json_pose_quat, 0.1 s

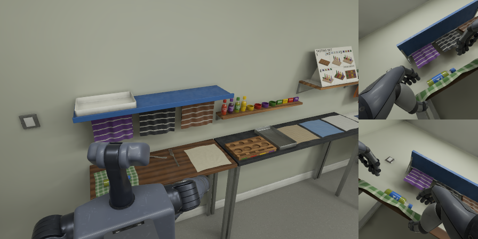R 464 -92 856, 93 24 -28, 27 7 96, 60, tips 15 9 124, 21 84 125, 4 84 125, -13 84 122, -28 87 110. L 468 96 855, 93 -25 -28, -27 7 -96, 59, tips 15 -10 125, 21 -84 126, 4 -84 125, -13 -85 122, -28 -86 110. Base. Camera -493 20 1816, 83 -33 -45, -38 -93 -1
{"right": {"position": [0.464, -0.092, 0.856], "rotation": [0.369, 0.488, 0.633, 0.474], "gripper": 0.060, "thumb": [0.015, 0.009, 0.124], "index": [0.021, 0.084, 0.125], "middle": [0.004, 0.084, 0.125], "ring": [-0.013, 0.084, 0.122], "little": [-0.028, 0.087, 0.110]}, "left": {"position": [0.468, 0.096, 0.855], "rotation": [0.364, -0.487, 0.634, -0.478], "gripper": 0.059, "thumb": [0.015, -0.010, 0.125], "index": [0.021, -0.084, 0.126], "middle": [0.004, -0.084, 0.125], "ring": [-0.013, -0.085, 0.122], "little": [-0.028, -0.086, 0.110]}, "base": [0.000, 0.000, 0.000]}

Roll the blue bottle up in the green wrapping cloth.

{"right": {"position": [0.465, -0.093, 0.846], "rotation": [0.388, 0.472, 0.610, 0.503]}, "left": {"position": [0.469, 0.093, 0.845], "rotation": [0.385, -0.468, 0.614, -0.506], "ring": [-0.013, -0.084, 0.122]}}
